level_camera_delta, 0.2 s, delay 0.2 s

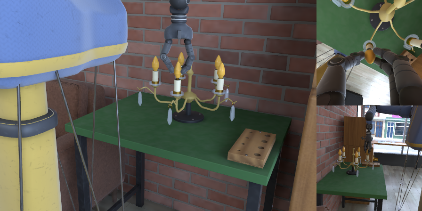R 83 256 1252, 1 100 -1, 100 -1 2, 21, tips 0 -23 177, 15 19 178, -15 21 179. Base. Camera 520, 1 32 95, 100 -2 0

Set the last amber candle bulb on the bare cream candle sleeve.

R501502501500587500485t500509497i500494498m500491497 B500500500
